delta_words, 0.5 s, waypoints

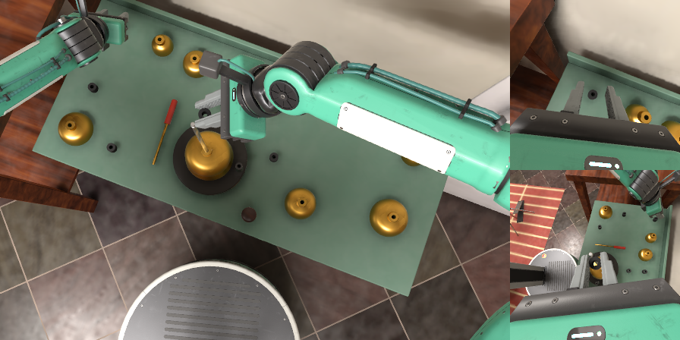R -74 718 192, -64 77 -1, -1 1 100, 19. L -312 1014 498, 10 77 63, 99 0 -15, 36. Base. Camera 1081, 1 99 14, 100 -1 0

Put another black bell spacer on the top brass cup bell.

R left 22 down 2 near 9 tipaway 0 close 19 L away 2 tipaway 0 B500500500
